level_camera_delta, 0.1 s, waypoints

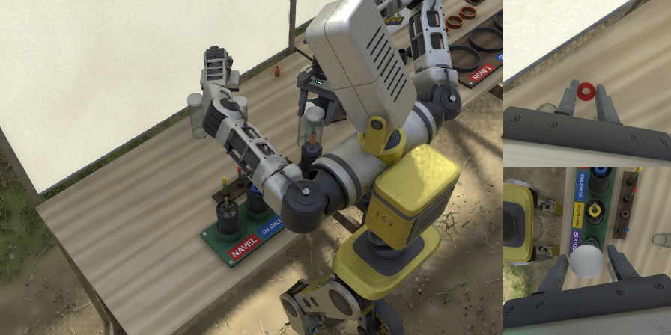R 135 1011 973, -15 95 -26, -87 0 49, 64. L -118 1185 1232, 2 96 29, 100 0 -7, 29. Base. Camera 1261, -2 78 62, 100 3 0

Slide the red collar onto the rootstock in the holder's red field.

R500489500500501500499 L498477494500507500495 B500500500
